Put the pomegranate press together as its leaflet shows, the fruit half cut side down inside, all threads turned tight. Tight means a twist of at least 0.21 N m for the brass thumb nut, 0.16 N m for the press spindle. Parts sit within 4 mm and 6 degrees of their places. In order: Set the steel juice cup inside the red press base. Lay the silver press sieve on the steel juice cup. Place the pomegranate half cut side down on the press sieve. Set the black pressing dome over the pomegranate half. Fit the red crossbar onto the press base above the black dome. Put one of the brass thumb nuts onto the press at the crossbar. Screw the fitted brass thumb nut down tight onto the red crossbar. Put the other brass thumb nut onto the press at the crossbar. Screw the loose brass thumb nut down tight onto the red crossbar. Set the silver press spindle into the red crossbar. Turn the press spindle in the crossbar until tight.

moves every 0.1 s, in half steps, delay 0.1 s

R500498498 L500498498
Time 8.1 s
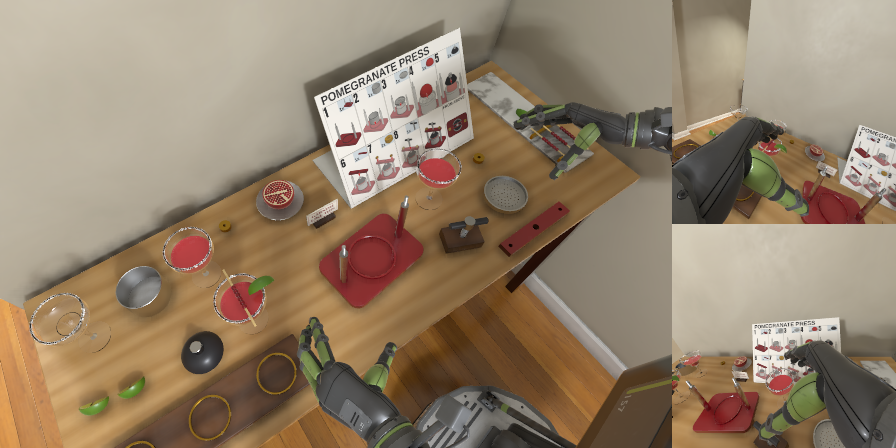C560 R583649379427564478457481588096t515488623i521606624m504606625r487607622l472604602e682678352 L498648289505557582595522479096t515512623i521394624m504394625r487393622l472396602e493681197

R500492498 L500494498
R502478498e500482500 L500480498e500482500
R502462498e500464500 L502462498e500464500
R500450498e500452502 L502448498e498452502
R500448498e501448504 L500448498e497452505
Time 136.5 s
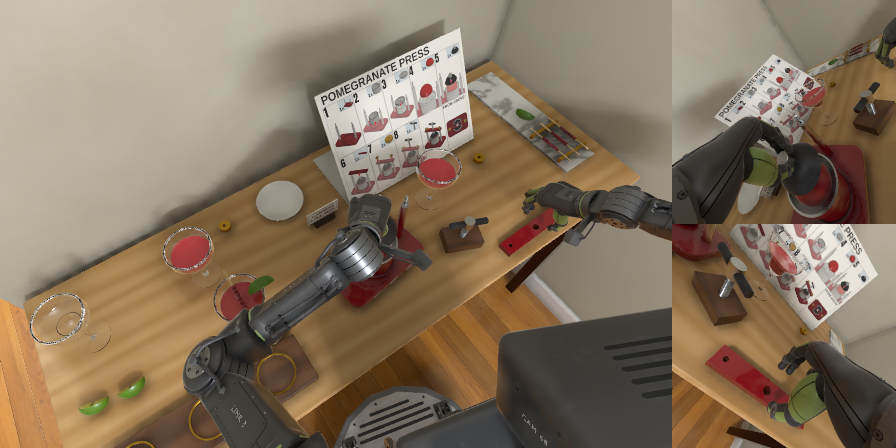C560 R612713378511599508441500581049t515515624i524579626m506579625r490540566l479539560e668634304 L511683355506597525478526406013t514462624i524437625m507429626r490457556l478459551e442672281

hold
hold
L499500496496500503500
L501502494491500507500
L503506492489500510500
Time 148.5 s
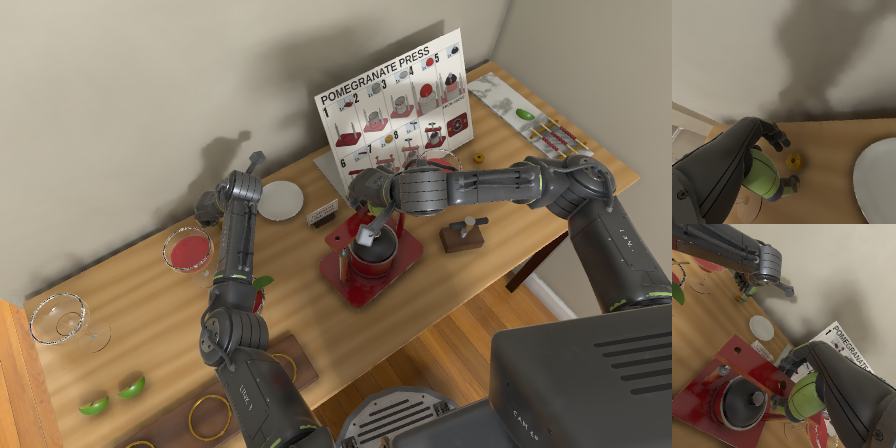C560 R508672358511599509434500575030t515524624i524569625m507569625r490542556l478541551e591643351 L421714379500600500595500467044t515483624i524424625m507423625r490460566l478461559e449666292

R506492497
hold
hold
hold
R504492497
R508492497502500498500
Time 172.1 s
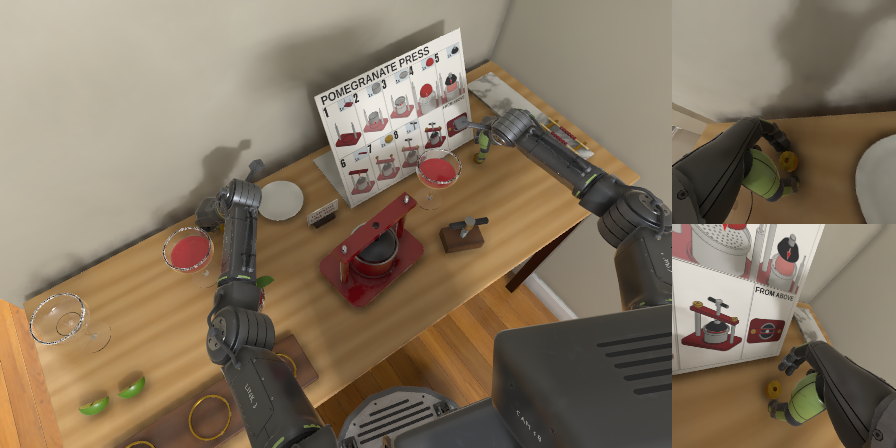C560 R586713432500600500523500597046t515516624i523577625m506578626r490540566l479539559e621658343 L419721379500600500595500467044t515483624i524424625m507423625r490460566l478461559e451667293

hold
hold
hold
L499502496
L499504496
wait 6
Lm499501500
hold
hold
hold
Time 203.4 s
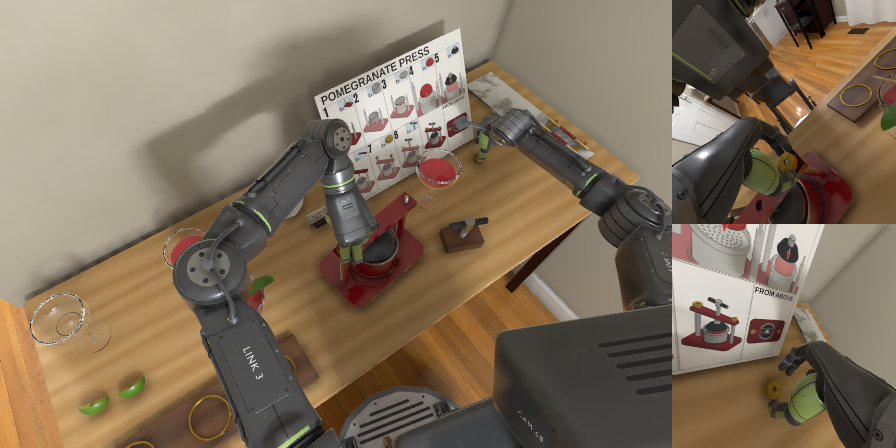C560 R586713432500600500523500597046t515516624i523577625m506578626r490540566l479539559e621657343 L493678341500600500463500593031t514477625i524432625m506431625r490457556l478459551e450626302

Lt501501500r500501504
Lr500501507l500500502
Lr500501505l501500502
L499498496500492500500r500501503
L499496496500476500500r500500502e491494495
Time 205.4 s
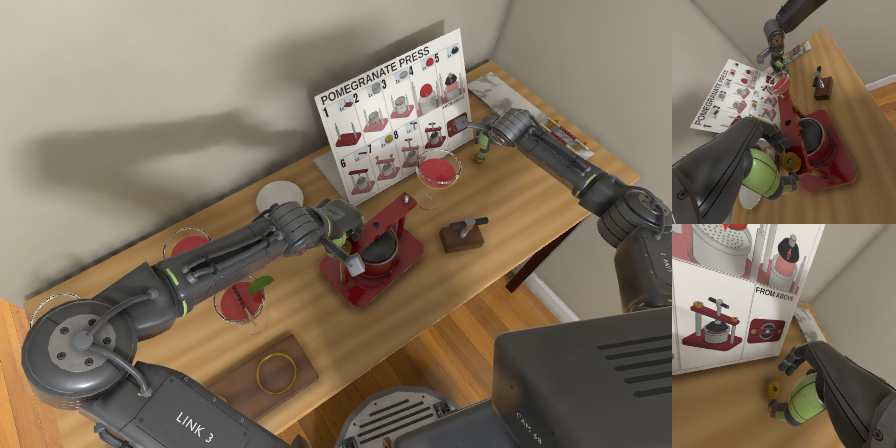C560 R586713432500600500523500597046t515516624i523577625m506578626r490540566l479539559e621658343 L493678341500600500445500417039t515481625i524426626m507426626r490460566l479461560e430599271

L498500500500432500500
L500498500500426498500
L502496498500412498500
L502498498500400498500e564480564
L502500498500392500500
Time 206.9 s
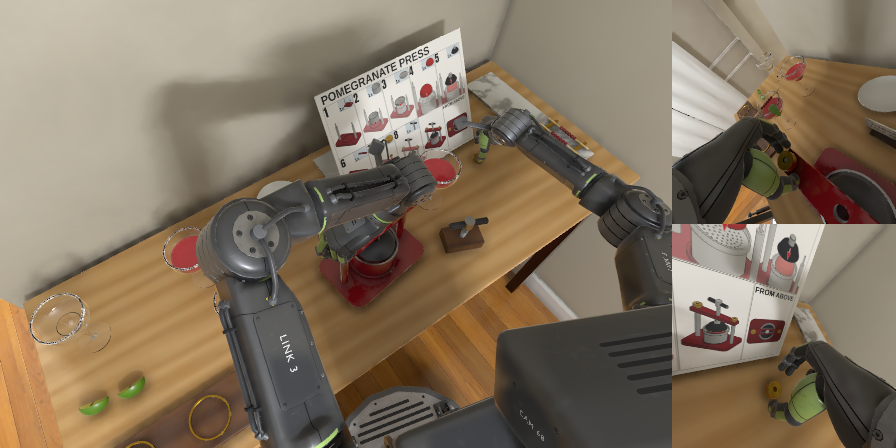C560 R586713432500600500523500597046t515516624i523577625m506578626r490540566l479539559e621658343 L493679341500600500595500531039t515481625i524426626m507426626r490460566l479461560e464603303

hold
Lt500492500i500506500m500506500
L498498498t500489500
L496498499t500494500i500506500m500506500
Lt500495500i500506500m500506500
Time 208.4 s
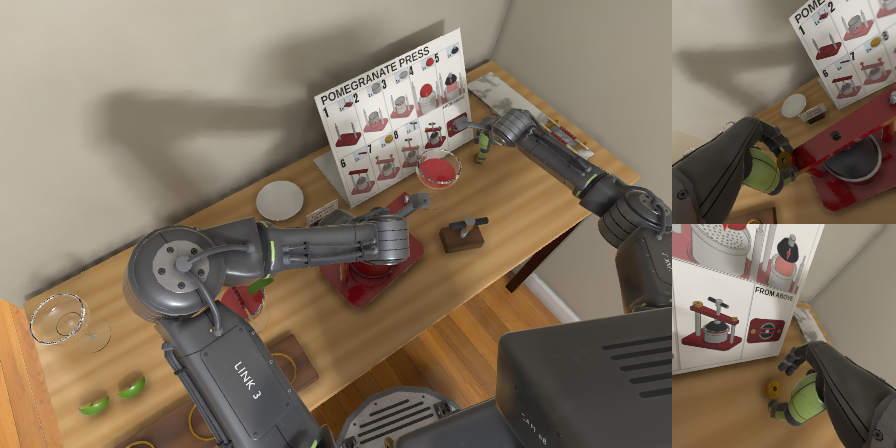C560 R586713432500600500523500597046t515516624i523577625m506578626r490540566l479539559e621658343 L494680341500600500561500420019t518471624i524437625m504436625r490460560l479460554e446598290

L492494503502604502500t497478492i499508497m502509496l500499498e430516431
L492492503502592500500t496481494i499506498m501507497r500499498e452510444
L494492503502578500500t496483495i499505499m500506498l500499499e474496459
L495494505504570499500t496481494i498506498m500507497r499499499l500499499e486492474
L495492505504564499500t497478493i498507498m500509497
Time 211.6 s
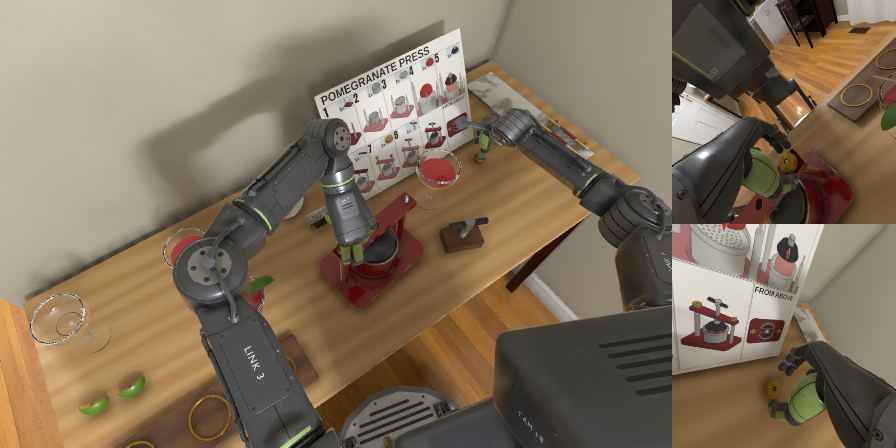C560 R586713432500600500523500597046t515516624i523577625m506578626r490540566l479539559e621658343 L493679341500600500462500592039t514480624i524427625m506425626r490459559l478459553e450625302

L497498496500480500500r500500502l500501504
L499496496500458500500l501501504
L500494498500426500500r500500502e455500468
L498492498500400498500r500500502
L496492499500390498500r500500502e428494437
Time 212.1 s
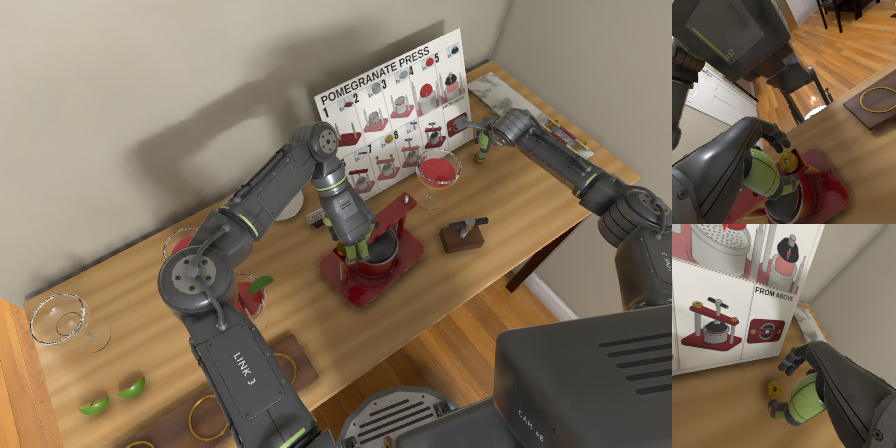C560 R586713432500600500523500597046t515516624i523577625m506578626r490540566l479539559e621658343 L493678341499600500434500575040t515481625i524426625m506426626r490459563l479461559e444625298

L498494498500388498500r500500502e431486429
L500496500502388498500
L500498500502392498500e452470430
L500496500502404498500
L500496500500414498500e490438461
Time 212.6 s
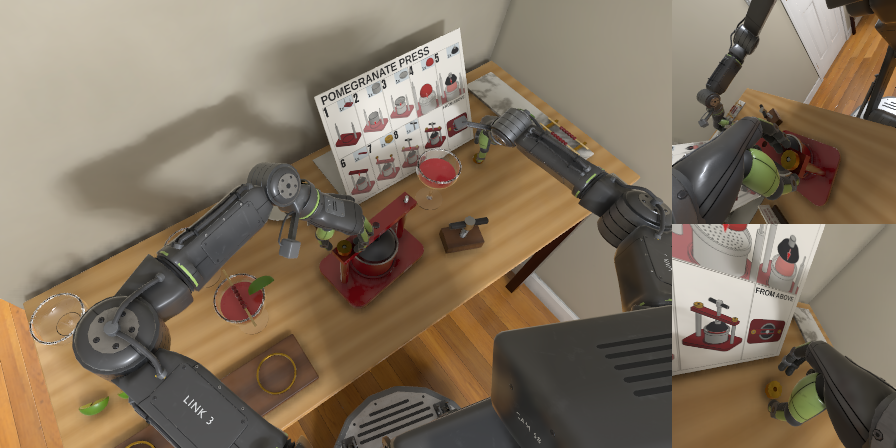C560 R585713432500600500523500597046t515516624i523577625m506578626r490540566l479539559e621657343 L493678341500600499402500482040t515481625i524426625m506426626r490459566l479461559e427620279

L500498500500422500500
L502496500502434500500
L504496497502444498500
L501498496500446498500
L499500496498444498500e519470505
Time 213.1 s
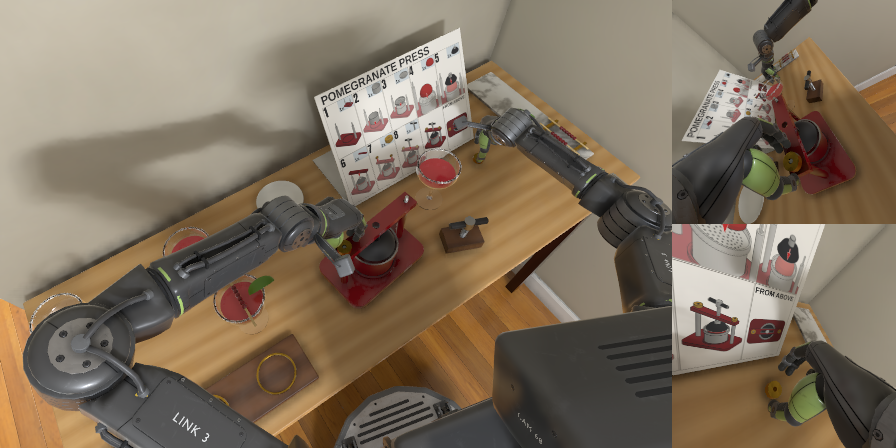C560 R586713432500600500523500597046t515516624i523577625m506578626r490540566l479539559e621657343 L493678342500600500435500424040t515481625i524426625m506426626r490459566l479461559e429602272

L499498496498440498500e503508510
L498498498500436500500
L498498500502432500500
L502498500500420498500
L502498498500404498500
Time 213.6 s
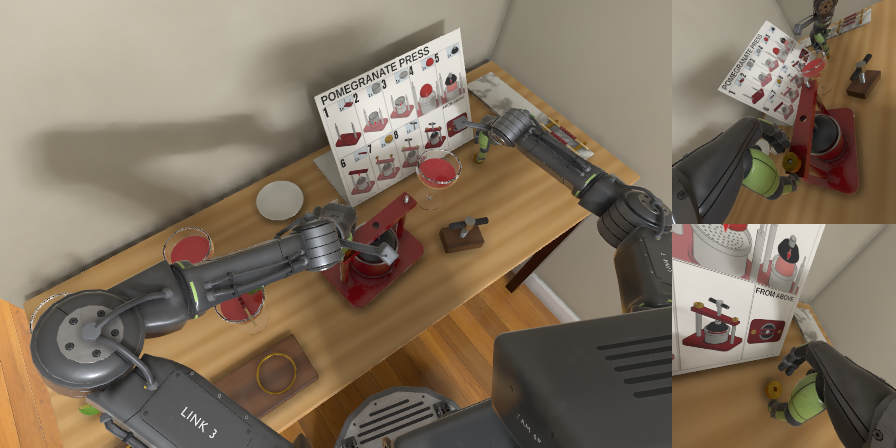C560 R585713432500600500523500597046t515516624i523577625m506578626r490540566l479539559e621658343 L493678341500600500486500401040t515481625i524426625m506426626r490459566l479461559e432599275

L502500498500394500500e575480570
L502500498500388500500
L501500496498386498500e586492569
L499502494498388498500
L499502494498388498500
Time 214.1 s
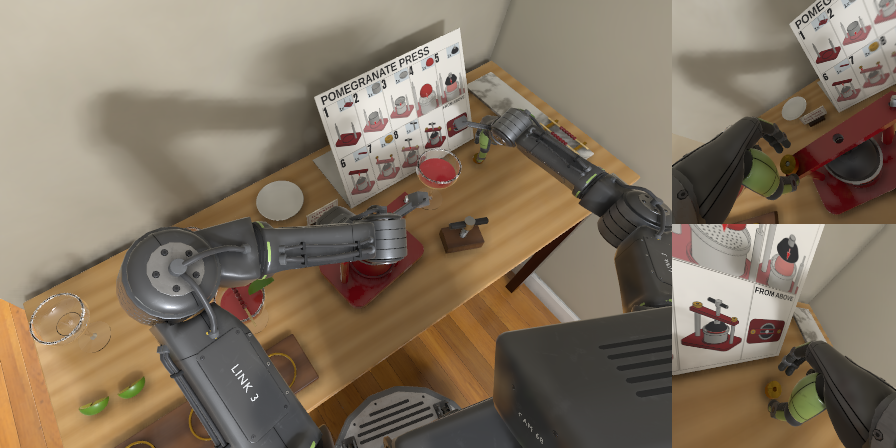C560 R586713432500600500523500597046t515516624i523577625m506578626r490540566l479539559e621658343 L493678342500600501574500433040t515481625i524426625m506426626r490459566l479461559e450596292

L499506494498388498500e563524546
L499506494498400498500
L501504494498416500500
L499502496500448500500
L497500496500480500500
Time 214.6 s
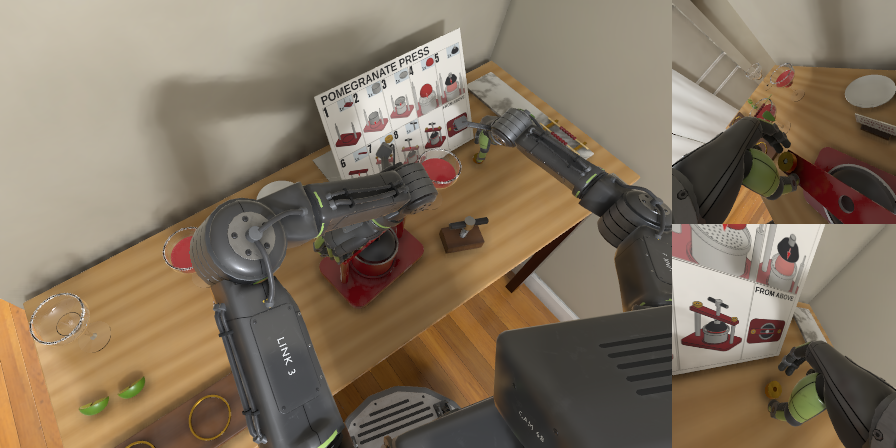C560 R586713432500600500523500597046t515516624i523577625m506578626r490540566l479539559e621658343 L493679341500600500598500522040t515481625i524426625m506426626r490459566l479461559e464602302

hold
L499498496
L500498498t500497500i500502500m500503500
Lt500491500i500509500m500509500
L498498498t501486497i499507499m500507498r500500499l500500499
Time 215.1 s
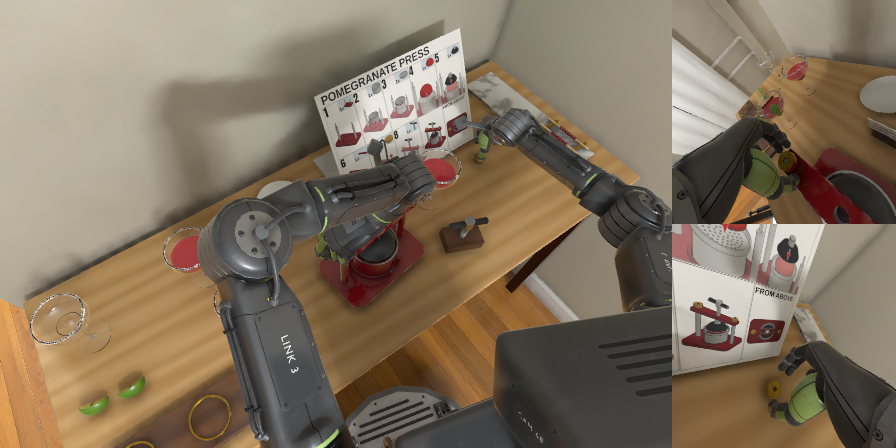C560 R586713432500600500523500597046t515516624i523577625m506578626r490540566l479539559e621658343 L493680341500600500595500531039t515480625i524426625m506426626r490459566l479461559e465603303

Lt500495500i500505500m500506500r500500501l500500501
Lt500498500i500501500m500501500
Lt502481495i499509498m500509497r500500499l500499499
Lt504464485i497517494m499516492r500500497l501500497
Lt506457478i497520492m499520490l501500497
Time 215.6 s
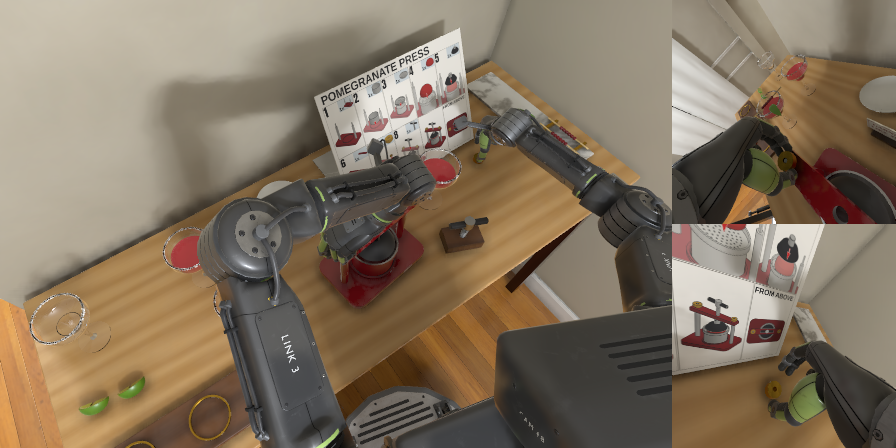C560 R586713432500600500523500597046t515516624i523577625m506578626r490540566l479539559e621658343 L493680341500600500595500531023t515473624i524435625m506435625r490459565l479461559e465603303

Lm499519491r500500497l501500497
Lt506458479i497521492m499520491r500500497
Lt505459479r500500497l500500498
L495498497500520500500t505461481i497520493m499519492r500500497l500500498
L495498497502550500500t504464484i498518494m501516493l500500498
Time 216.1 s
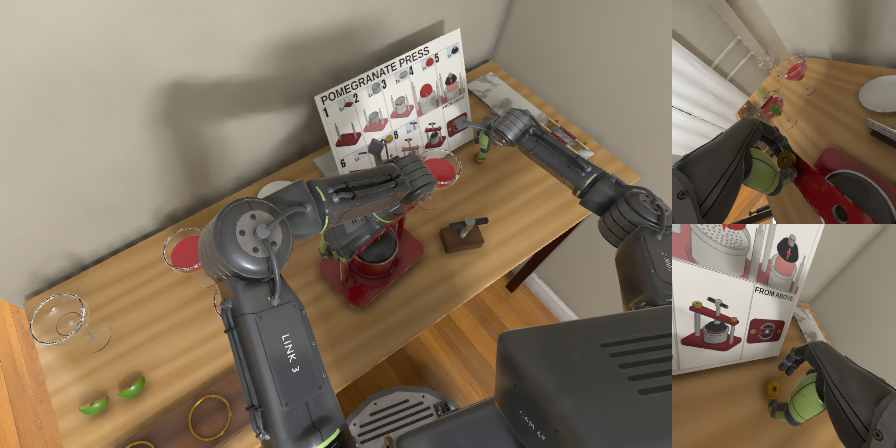C560 R586713432500600500523500597046t515516624i523577625m506578626r490540566l479539559e621658343 L493680341500600500596500529020t515471624i523435625m505436624r490460561l479461555e465603303

L496496499502578500500t502468486i499516495m501514494r500499497l500499498e477476479
L494496501502598502500t501471488i499514495m501512495l500499498
L494496501502608502500t500474490i499512496m500511496
L494496503502610502500t499476492i499510497m500509497r499499498l500499499e435486453
L494494503502610502500t499477492i499509497l500499499
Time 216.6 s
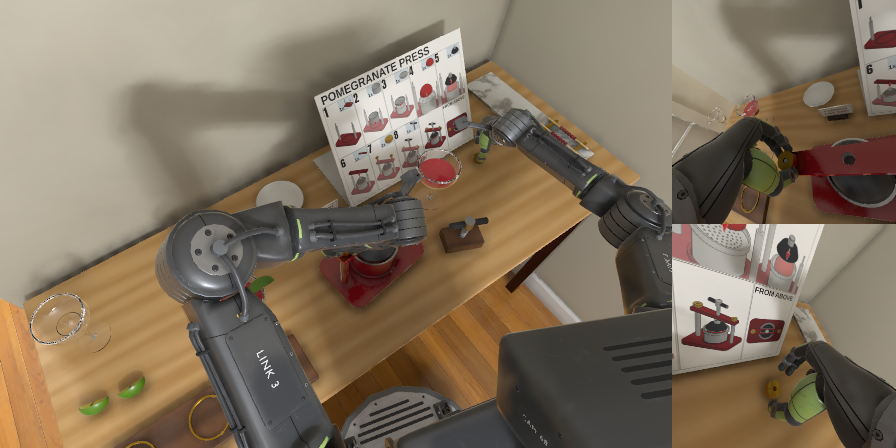C560 R586713432500600500523500597046t515516624i523577625m506578626r490540566l479539559e621658343 L493680341500600500587500450021t516472624i524436625m505436624r490459557l479460552e456598296

L496494503502612502500i498508498m500508497e421502439
L496494503502612502500r500498499l500499499
L494494503502610502500t500473491e425516430
L494494503504598501500
L494492503504582499500t499475492i499509497e467498454
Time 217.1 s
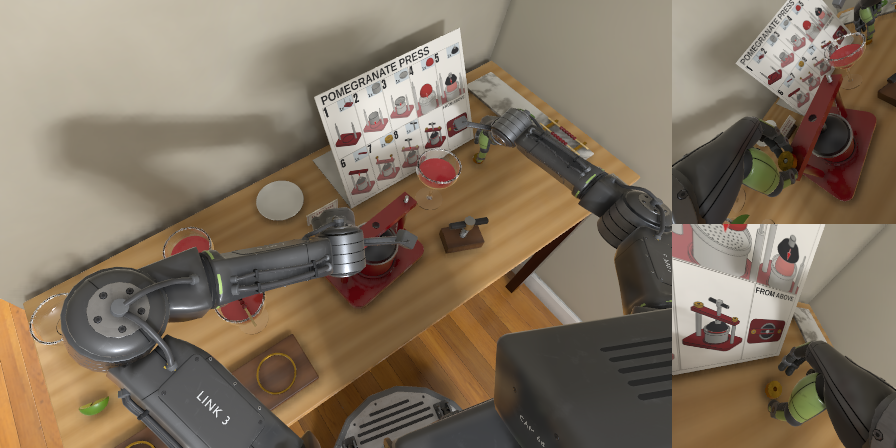C560 R585713432500600500523500597046t515516624i523577625m506578626r490540566l479539559e621658343 L493680341500600499503499400021t516473624i524436625m505437625r490457556l478458551e436599280

L494494503502572500500e486486470
L494494503502566502500
L496492503504560499500e480522487
L494492503504556499500e473548492
L494494503504556499500
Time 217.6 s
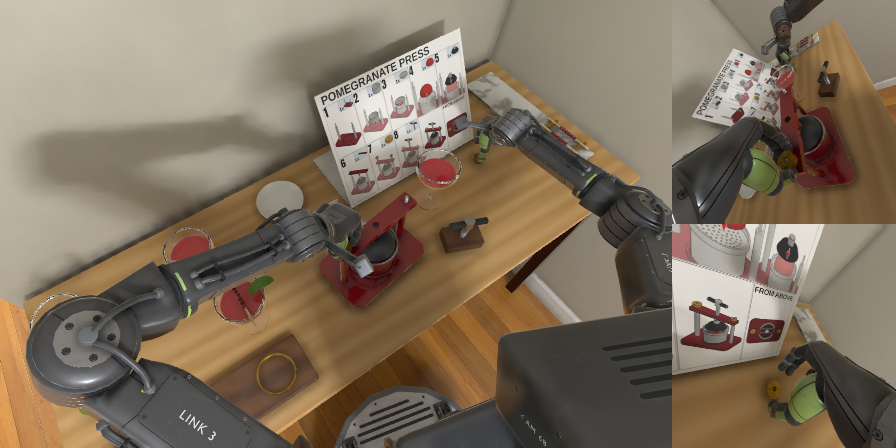C560 R586713432500600500523500597046t515516624i523577625m506578626r490540566l479539559e621657343 L493680341500600499444499417021t516472624i524435625m505436625r490457556l478458551e430600272

L494494503502560500500t497476491i498511496
L496494503502566500500
L496494503502572500500t497476491i497514496m500511495
L496494501502582500500t498474490i497515496m500512495e512552539
L498494500502596500500t499473489i497516495m500514494
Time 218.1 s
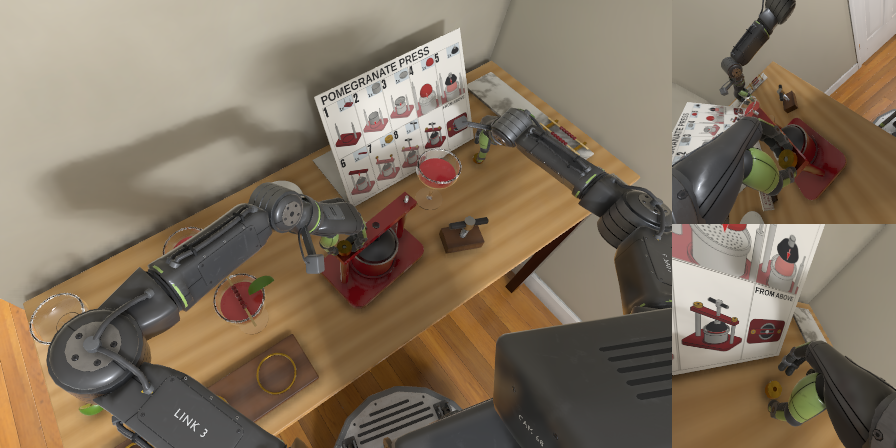C560 R586713432500600500523500597046t515516624i523577625m506578626r490540566l479539559e621658343 L493680341499600499407499464021t515470624i524433625m505435625r490457556l478458551e426617275

L498494498502606500500i497517494e546534570
L498494498502610500500t500474490
L497494496500612500500e571514577
L497494494500612500500
L497494494500602500500e575500562
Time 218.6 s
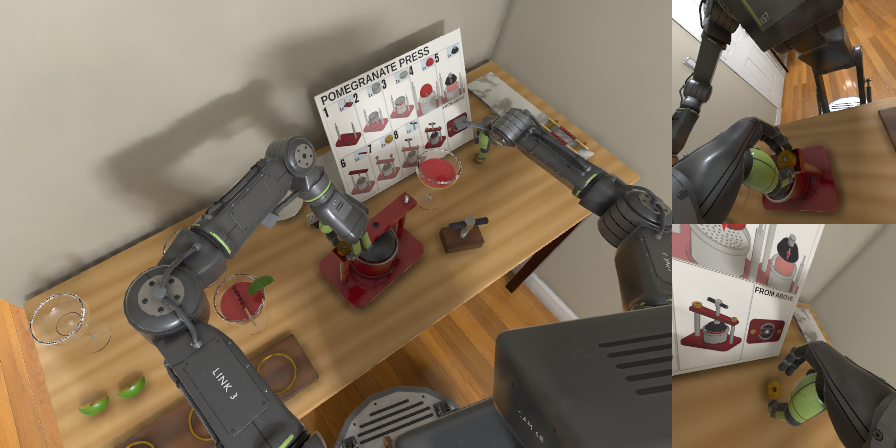C560 R586713432500600500523500597046t515516624i523577625m506578626r490540566l479539559e621658343 L493680341500600500419500559020t512470624i524434625m505434626r490457556l478458551e438625292

L497494494500586500500t504475490i498514495
L497494494500560502500
L497494494500528502500t505475491i498513496
Lt506474490
hold
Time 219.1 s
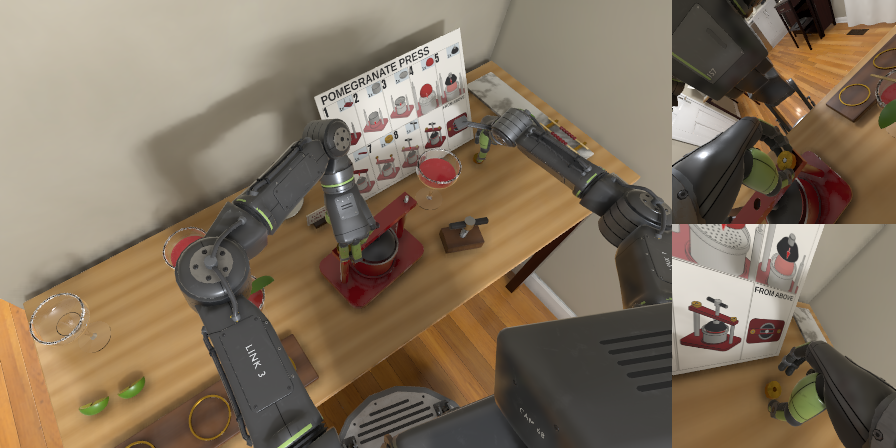C560 R586713432500600500523500597046t515516624i523577625m506578626r490540566l479539559e621657343 L493679341500600499463500593020t511471624i524436625m505435625r490457556l478458551e450625302

hold
L497498496500500500500
hold
hold
Lt507474491
L497498496500500500500
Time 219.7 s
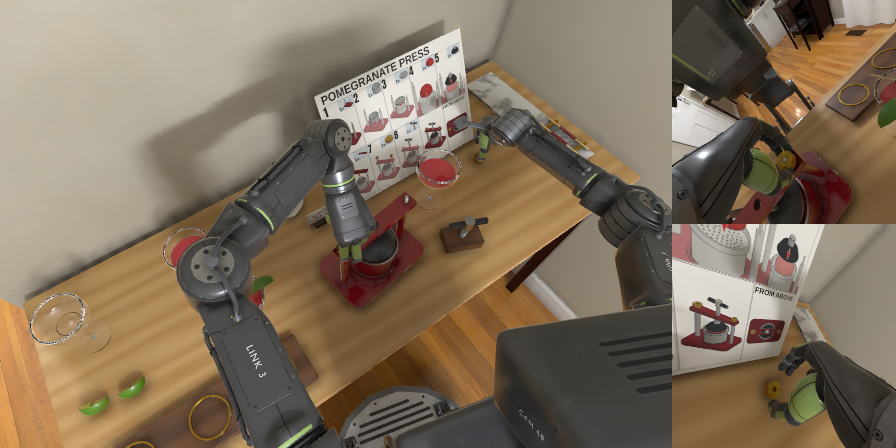C560 R586713432500600500523500597046t515516624i523577625m506578626r490540566l479539559e621657343 L493680341500600499464501593020t512471624i524436625m505435625r490457556l478458551e451625302

hold
L497498496
hold
Lt504481494i498509497m500510496
Lt501494499i499503499m500503499
Lt500501500i500499500m500499500
Lt500503500i500497500m500497500
Lt501506500i500495500m500495500
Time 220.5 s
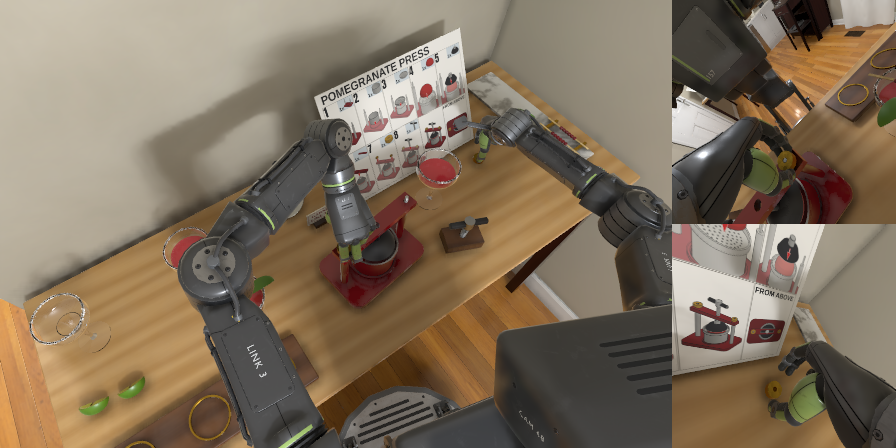C560 R586713432500600500523500597046t515516624i523577625m506578626r490540566l479539559e621657343 L493679341500600499465501594023t512472624i524434625m505434626r490457556l478458551e451625302

Lt502509500i500491500m501492500r500501502l500501501
Lt502506500i500494500r500502506l501502505
Li500497500m501497500r500502504l500502504
L499498496500494500500t501500500r500502506l501502506
L499494494502476500500r500501505
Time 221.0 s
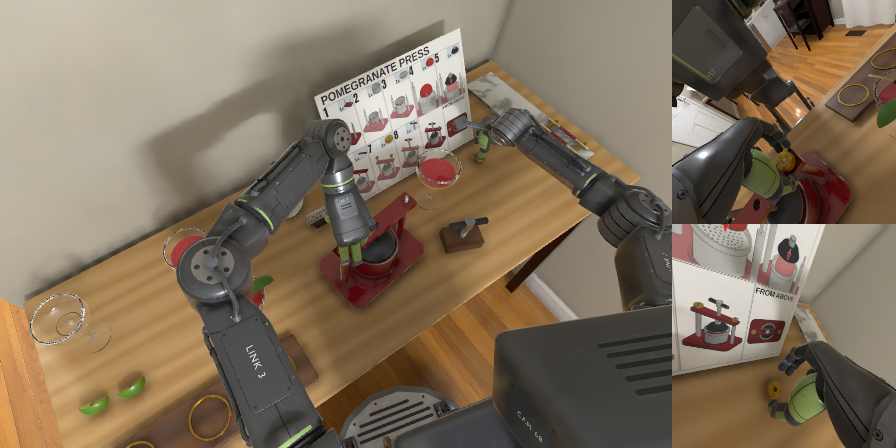C560 R585713432500600500523500597046t515516624i523577625m506578626r490540566l479539559e621658343 L493679341500600499464501593040t514481624i524426625m506425626r490459560l478460554e451625302

L497492494502454500500r500501505l501500504
L495492497500424500500r500500502l500500502e453498468
L498492498500402498500r500500501e436492448
L498492498500390498500e428490435
L500494498500388498500e431488429
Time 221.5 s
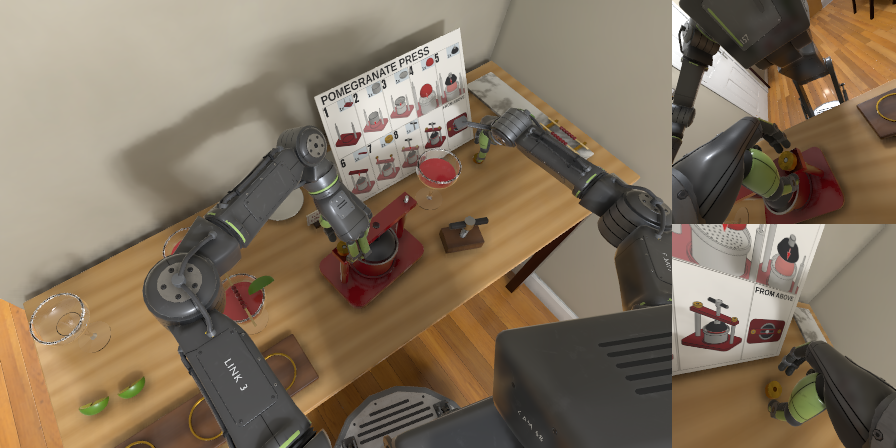C560 R586713432500600500523500597046t515516624i523577625m506578626r490540566l479539559e621658343 L493678341499600500421500561039t515480624i524426625m506426626r490460566l478461559e440625294

L500496500502388500500
L500498500502390498500
L500496500502402498500e468460442
L500496500502416498500
L500496500502424498500e500438472
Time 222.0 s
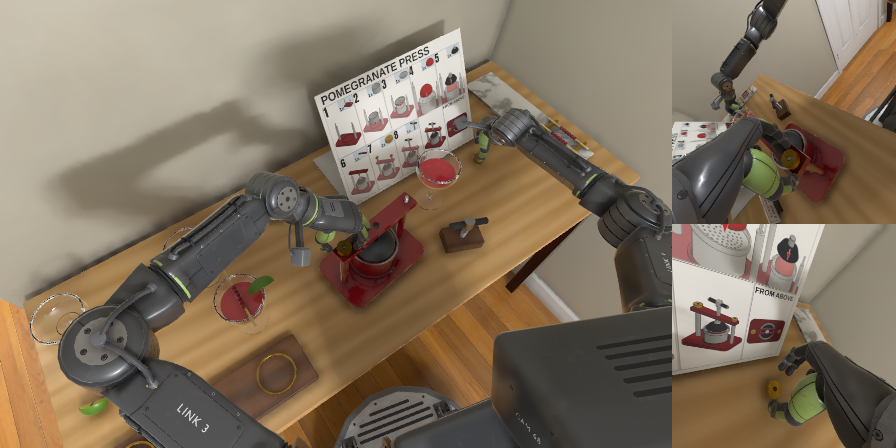C560 R586713432500600500523500597046t515516624i523577625m506578626r490540566l479539559e621658343 L493678341500600500406499466039t515480624i524426625m506426626r490460566l478461559e426618276

L502498498500434498500
L502496498500442498500e525428494
L502498498500446498500e526440500
L501498496498444500500e513478506
L499500496498438500500e498522512
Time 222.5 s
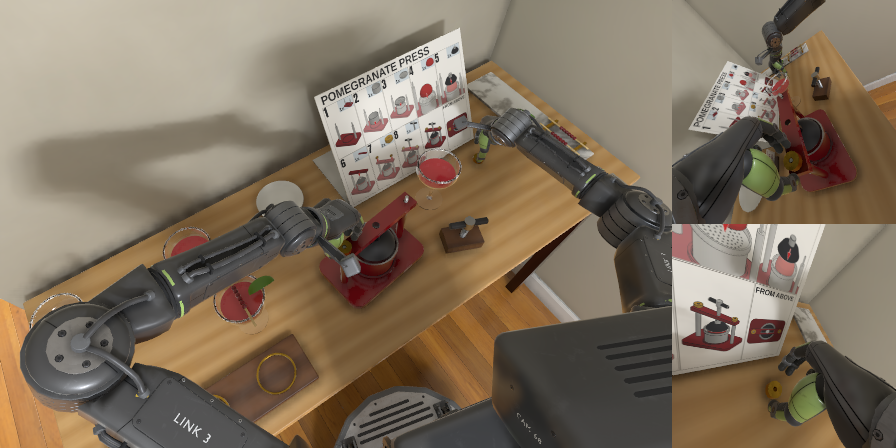C560 R586713432500600500523500597046t515516624i523577625m506578626r490540566l479539559e621658343 L493678342500600500442500418039t515480624i524426625m506426626r490460566l478461559e429601271

L498500500500432500500e495538521
L498498500502426498500
L500498498502414498500
L502498498500400498500e560480564
L504500497498392498500
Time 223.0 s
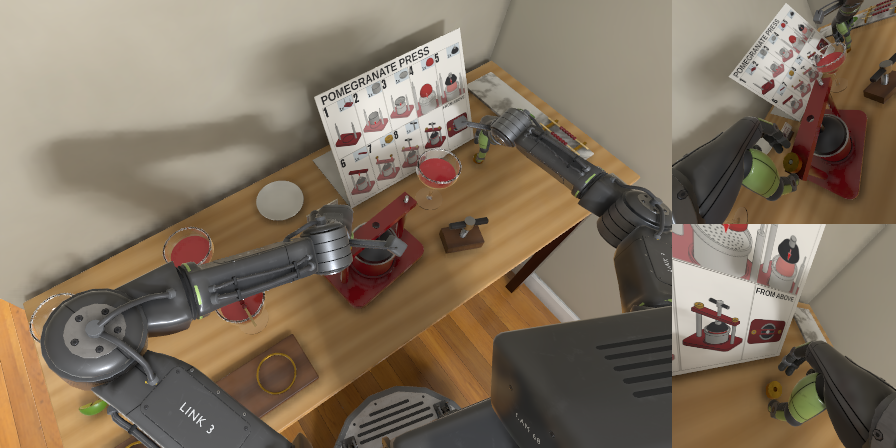C560 R585713432500600500523500597046t515516624i523577625m506578626r490540566l479539559e621658343 L492678342501600500505500400039t515480624i524426625m506426626r490460566l478461559e432605278

L502500498498388500500e586484577
L501500496498388500500
L501500496498388500500e579506561
L499504494498386498500
L499506494498388498500e561522544
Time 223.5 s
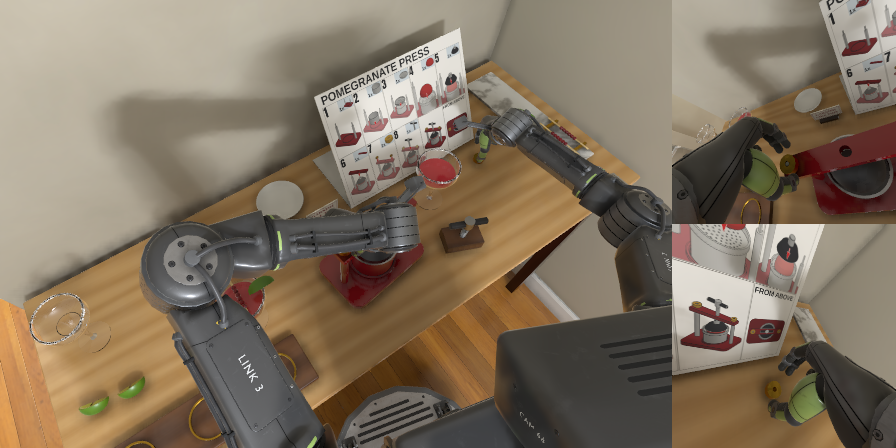C560 R586713432500600500523500597046t515516624i523577625m506578626r490540566l479539559e621658343 L493678342500600501588500453039t515480624i524426625m506426626r490460566l478461559e452602296

L499506494498404500500
L499504494498422500500e544504522
L501502496500454498500
L500498498502484500500
L497498496500498500500
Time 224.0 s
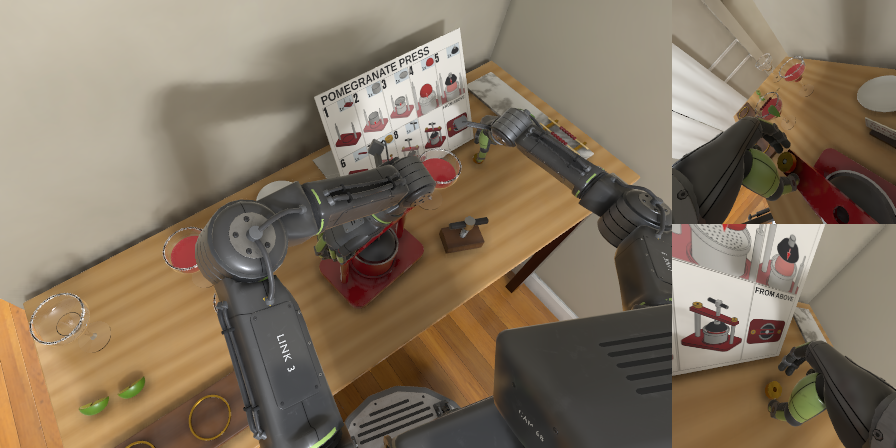C560 R586713432500600500523500597046t515516624i523577625m506578626r490540566l479539559e621657343 L493680341500600500595500530039t515480624i524426625m506426626r490460566l478461559e464605303

L497498496
Lt500496500i500504500m500505499
L502498498t500488500i500511500m500513499
Li500511500m500512500
Lt501497500i500501500m500501500
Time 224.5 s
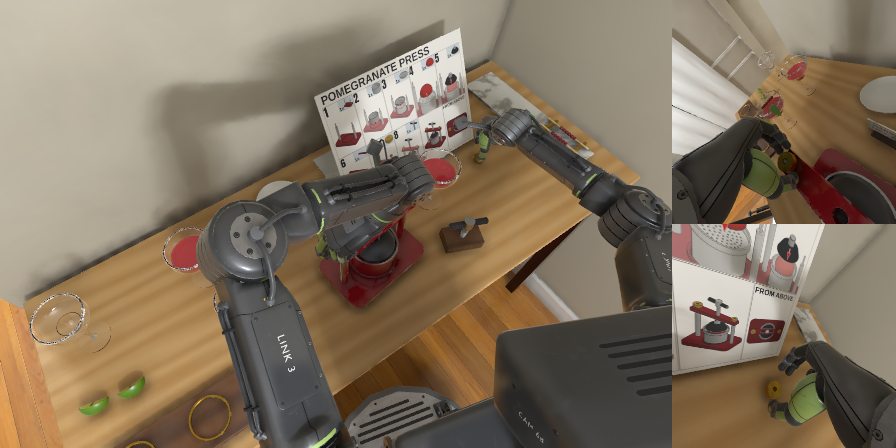C560 R586713432500600500523500597046t515516624i523577625m506578626r490540566l479539559e621657343 L493680341500600500595500531030t515476624i524430625m506431625r490460566l478461559e464605304

L500498498500504500500t502484495i499505498m500506497r500500498l501500499
L500500498500528500500t503470488i498512495m499513493r500500497l501500497
L498498498502558500500t505461482i497519493m499519491e486482486
L496496499502584500500t504464482m499519491r500500497l501500497
L496496501502602500500t503466485i498518494m500519492r500500497l501499497
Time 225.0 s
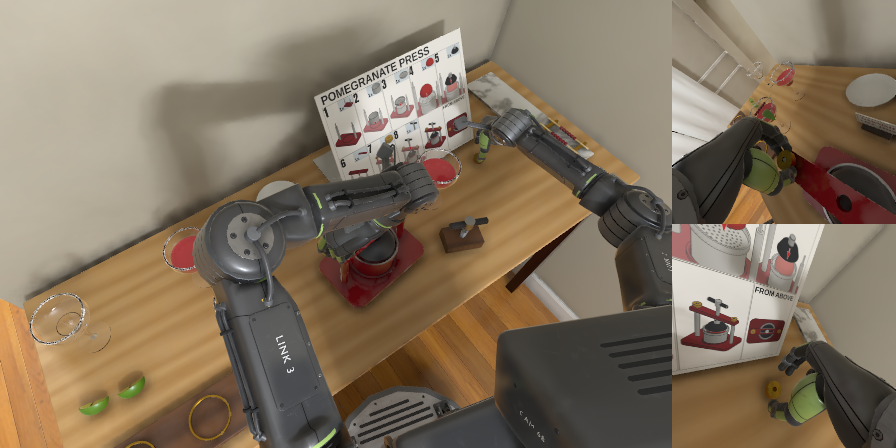C560 R586713432500600500523500597046t515516624i523577625m506578626r490540566l479539559e621658343 L493680341500600500600500510020t516470624i523435625m506434624r490460563l479461557e462603302

L496496501502610502500t504462482i498520493m500520491e440480458
L496494503502614502500t504460479i498521492m500521490r500500497l500500498
L497494505502614502500t504459479i497519493l500500498e423494440
L497494505502612500500r500499497
L497494505502610500500l500499498e419514429
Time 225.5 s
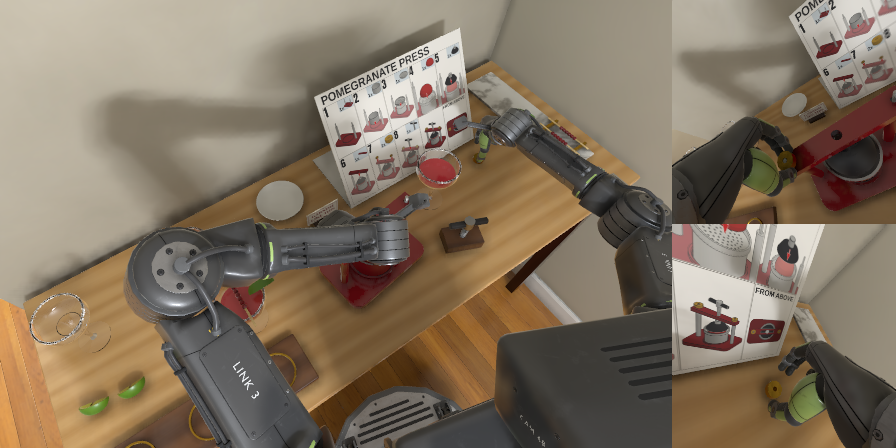C560 R585713432500600500523500597046t515516624i523577625m506578626r490540566l479539559e621658343 L493680341500600499561499420020t515472624i524437624m507436624r490460559l479460553e446599290

L497494505504608499500t505459480i497517494m498519491
L497492505504594499500t505460481i497516494m498518492r499499499l500499499e452510444
L497492505504576499500t504462482m499517492l500499499e476492461
L497492505504564499500t502463483i498516494m501516493r500499499e490488475
L497492505504560499500t501464484i498515494m501514493r500498499e492498485
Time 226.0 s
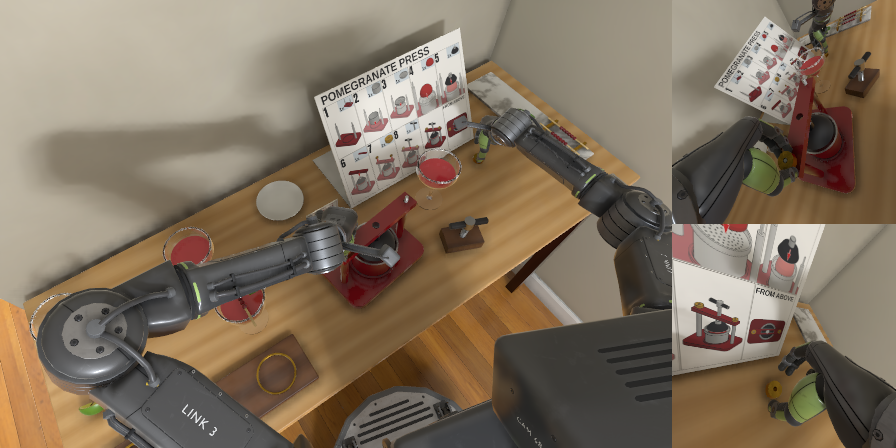C560 R585713432500600500523500597046t515516624i523577625m506578626r490540566l479539559e621658343 L494680341500600499474499403020t517472624i523436625m505437624r490459557l478459551e431601275

L499492504504560499500t500465484e480528491
L499492504504558499500t500466485i498514495m499514493e469566496
L497492505502556500500e468588501
L497492505500562500500t500465484i498515495e480598513
L499494504500574498500m499515493e491610523
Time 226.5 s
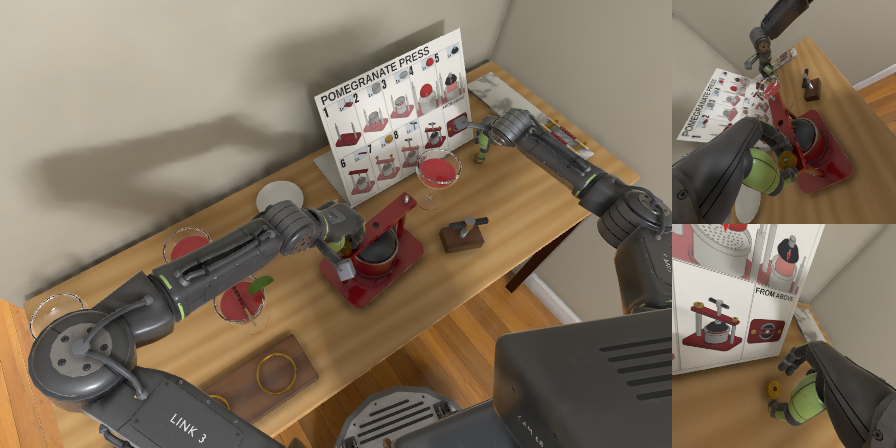C560 R585713432500600500523500597046t515516624i523577625m506578626r490540566l479539559e621657343 L494680341499600499427499431020t517472624i524436625m506436625r490457556l478459551e425612272

L498494502502586498500t499464484i497516494e509598537
L498494500502598498500
L500494498500606500500t499464483i497518493m500517492
L502494498500602500500e557514575
L501494496500592498500
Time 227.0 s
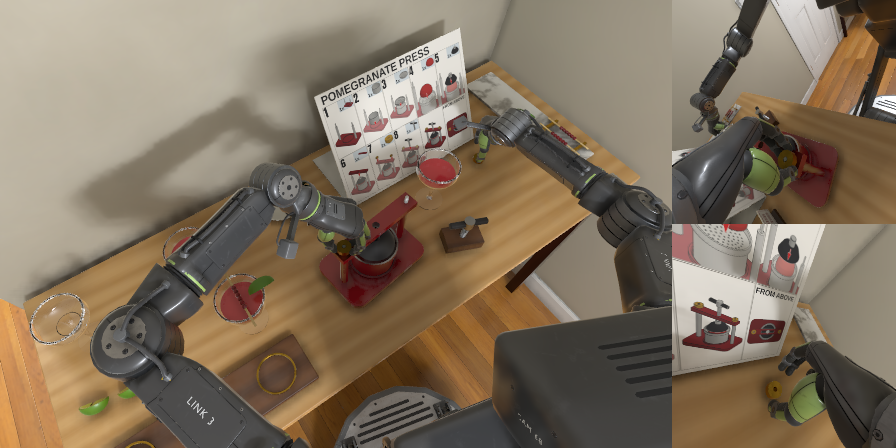C560 R585713432500600500523500597046t515516624i523577625m506578626r490540566l479539559e621657343 L493680341499600500400499508020t518470624i524435625m505436625r490457556l478459551e430632283

L501494496500578498500t498465483e555500557
Re494500503 L501494494498566500500e551486545
L501494494498542500500t497464483
hold
hold
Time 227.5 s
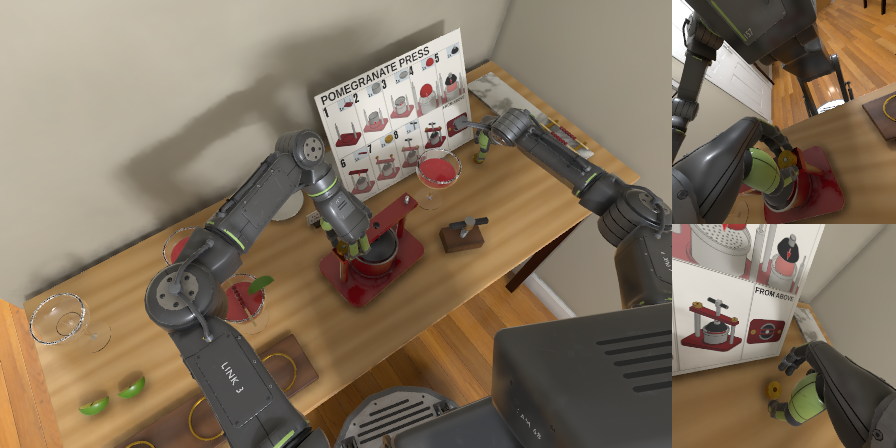C560 R586713432500600500523500597046t515516624i523577625m506578626r490540566l479539559e621657343 L493680342500600499425500567019t519470624i524435625m505437625r490457556l478459551e442631296

Lt495469486i497516494m501514493
Lt497486496i499507498m501506497
Lt500501500i500499500m500499500
L499494494t500503500i501497500m500497500
Lt499504500i500495500m500495500
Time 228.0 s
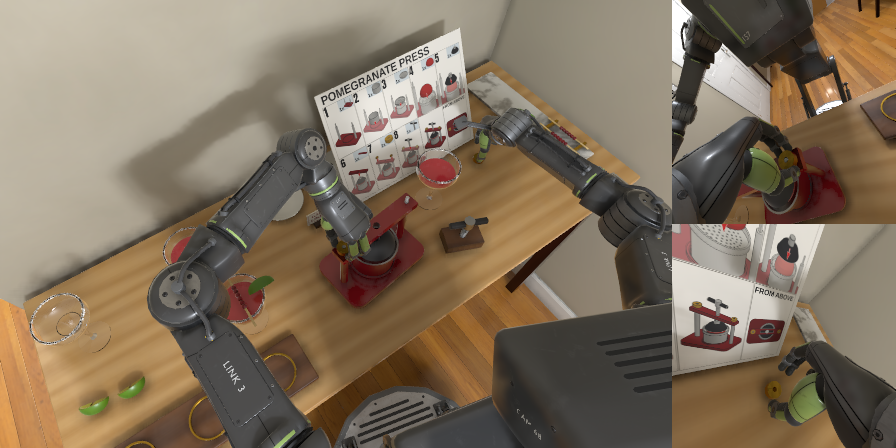C560 R586713432500600500523500597046t515516624i523577625m506578626r490540566l479539559e621657343 L494680341500600499426501567023t521473624i524434625m505435625r490457556l478459551e442631296

Lt497509500i500491500m500491500r500502503l500500502
Lt495509500i500495500m501493500r500503504l500501503
Lt496505500r500502506l501502506
Lt497500500l500501504
hold
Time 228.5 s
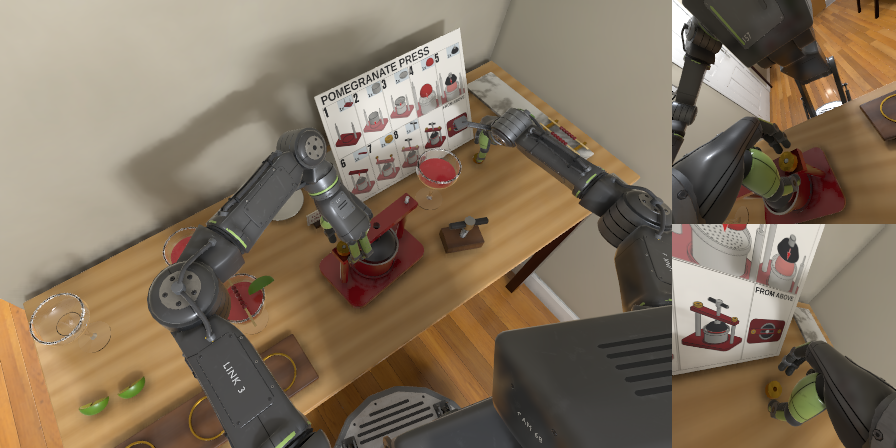C560 R586713432500600500523500597046t515516624i523577625m506578626r490540566l479539559e621657343 L493679341500600499426501568040t516482624i524426625m506427625r490460561l479460555e442631296

Lr500500502l500500502
Lr500500502
Lr500500502
Lt500502500i500497500m501497500r500500502l501500502
R502496500 L497488496r500500502
R507496503 L497476496502498500500t500502500
R507496503 L491468495502490500500
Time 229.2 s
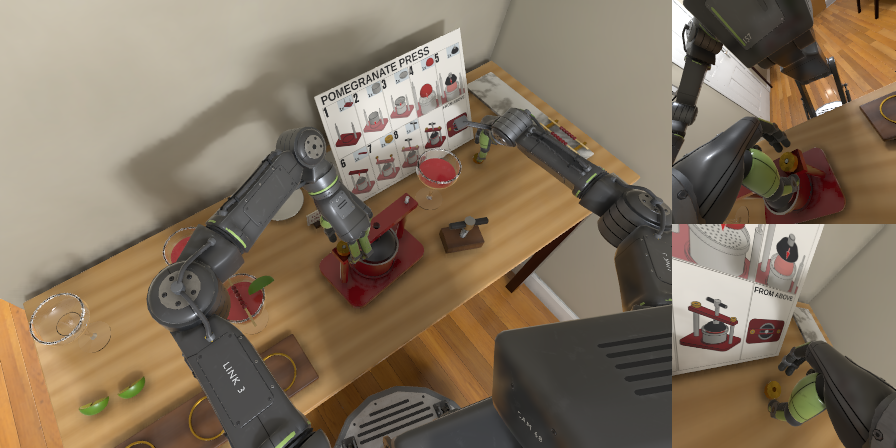C560 R586713432500600500523500597046t515516624i523577625m506578626r490540566l479539559e621657343 L493678341500600499426501567043t515482624i524424625m507424625r490460566l479461559e442631296

R504496501 L485466494502480498500
R502494500 L477470493503470493500
L468474490503460493500e455490454
L462476489503452492500
L460478489503448492500
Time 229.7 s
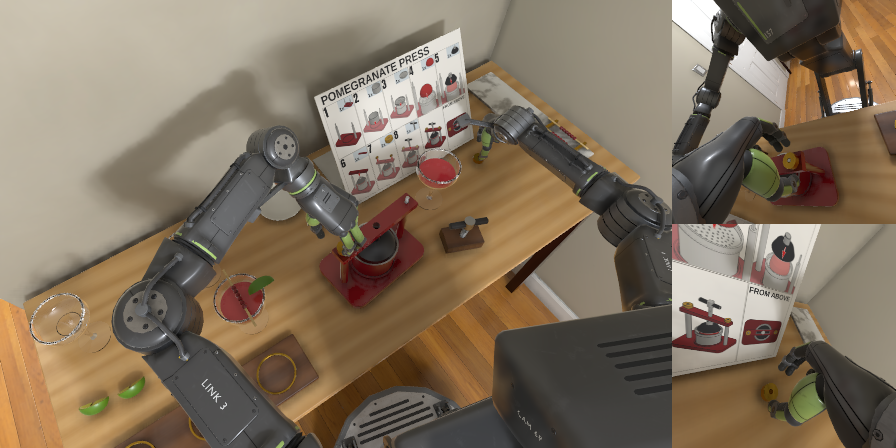C560 R587713433500600500523500597046t515516624i523577625m506578626r490540566l479539559e621657343 L488670340504600502411502545043t515482624i524423625m507424625r490459566l479460559e434628289

L460480489503448492500
L460480489505448491500
L460480489505446491500e460498431
L460480488503448492500e466492430
L460478488505448491500e470492428
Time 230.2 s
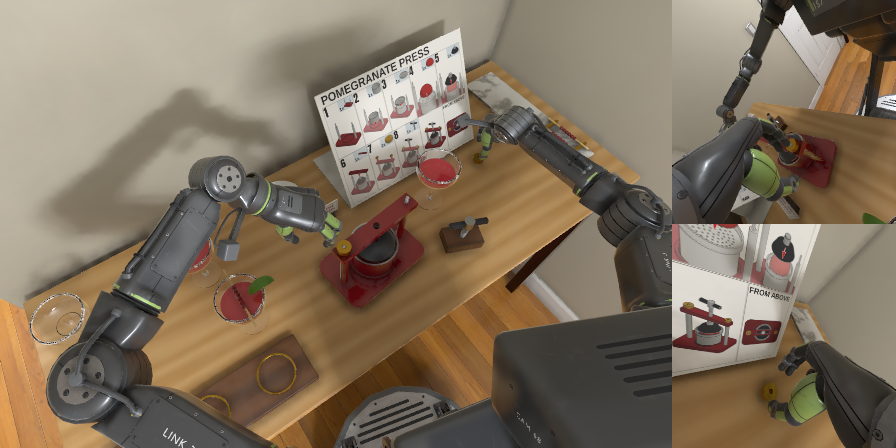C560 R587712433500600500523500597046t515516624i523577625m506578626r490540566l479539559e621657343 L478665338509599509400509497044t515482624i524423625m507424625r490459566l479460559e421628270

L462480489505448491500
R500496498 L462478489505448491500
L462480489503448492500
L462478489503448492500
L464480489505448491500
